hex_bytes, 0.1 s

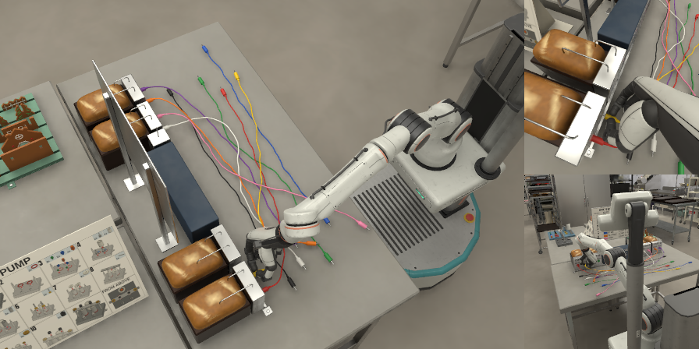R 45 1534 567, -8 84 -53, -46 44 77, 0, tips 25 53 154, 26 80 157, 9 64 89, -14 61 79, -31 60 72. Base. Camera 1583, 3 86 51, 100 -4 0

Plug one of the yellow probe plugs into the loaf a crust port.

81080380D800800800FFF8048177FA80A7E57F0800800800800800800800800800800800800
